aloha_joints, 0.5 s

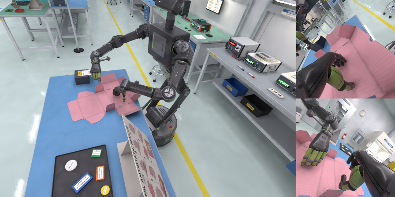R joints 53 39 -61 78 118 -45 -65, 551 -89 122, 14 45 -88, 28 83 47, 25, tips 17 19 106, 16 75 108, 6 43 74, -10 40 66, -22 39 60. L joints 47 29 -65 90 78 -61 -44, 436 33 17, 1 0 -100, -2 100 0, 68, tips 16 -4 124, 21 -91 125, 4 -84 125, -12 -88 122, -27 -89 109. Torso joints 450. Base. Camera 809 883 855, -44 -59 -67, -84 54 8
[0.821, 0.514, -1.127, 1.569, 1.356, -1.072, -0.761, 0.71, 0.016, -0.004, 0.124, 0.021, -0.091, 0.125, 0.004, -0.084, 0.125, -0.012, -0.088, 0.122, -0.027, -0.089, 0.109, 0.930, 0.688, -1.056, 1.365, 2.057, -0.779, -1.131, 0.26, 0.017, 0.019, 0.106, 0.016, 0.075, 0.108, 0.006, 0.043, 0.074, -0.010, 0.040, 0.066, -0.022, 0.039, 0.060, 0.450, 0.000, 0.000, 0.000]

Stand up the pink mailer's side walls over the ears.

[0.797, 0.510, -1.138, 1.536, 1.351, -1.054, -0.794, 0.55, 0.016, -0.013, 0.124, 0.021, -0.084, 0.125, 0.004, -0.084, 0.126, -0.013, -0.088, 0.121, -0.027, -0.090, 0.109, 0.946, 0.479, -0.996, 0.951, 2.102, -0.762, -1.318, 0.26, 0.017, 0.019, 0.106, 0.016, 0.075, 0.108, 0.006, 0.044, 0.074, -0.010, 0.040, 0.066, -0.021, 0.039, 0.059, 0.450, 0.000, 0.000, 0.000]
